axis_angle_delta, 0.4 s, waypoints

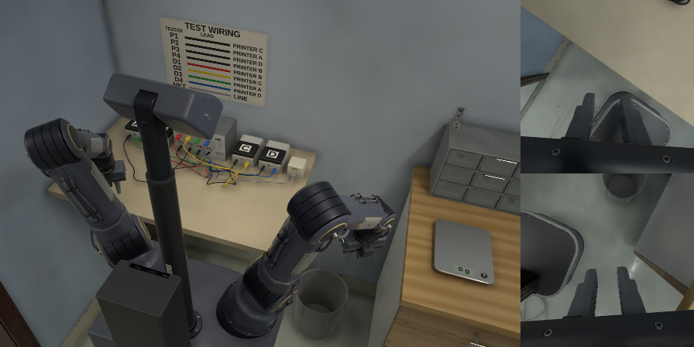R 274 -384 136, 18 10 -98, 49 -87 0, 22. L 282 393 135, 19 10 -98, 49 -87 0, 27. Base. Camera -548 -343 1116, 72 21 -66, 31 -95 3

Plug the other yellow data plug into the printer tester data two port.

right position: 0.0 0.0 0.0; rotation: 0.91 0.41 -0.02 0.1
left position: -0.4 0.1 0.0; rotation: 0.00 0.86 -0.50 0.2
base: 0.0 0.0 0.0
